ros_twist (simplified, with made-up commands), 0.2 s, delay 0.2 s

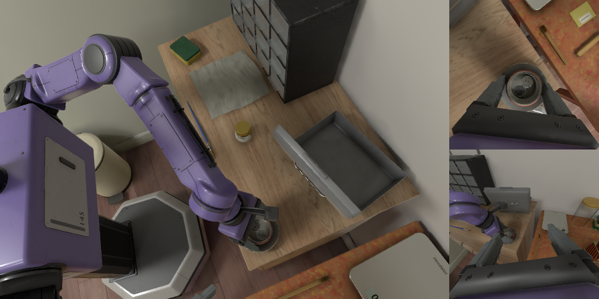R 423 -330 1054, 80 42 -44, 51 -85 12, 94. L 507 -178 859, 31 -24 -92, -62 -79 0, 76. Camera 500 -291 1581, -2 43 -90, 96 -25 -14

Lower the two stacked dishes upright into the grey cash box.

right_twist: {linear: {x: 0.000, y: 0.000, z: 0.000}, angular: {x: 0.00, y: 0.00, z: 0.00}}
right_gripper: {position: 0.094}
left_twist: {linear: {x: -0.001, y: 0.003, z: 0.084}, angular: {x: -0.15, y: 0.12, z: 0.16}}
left_gripper: {position: 0.076}
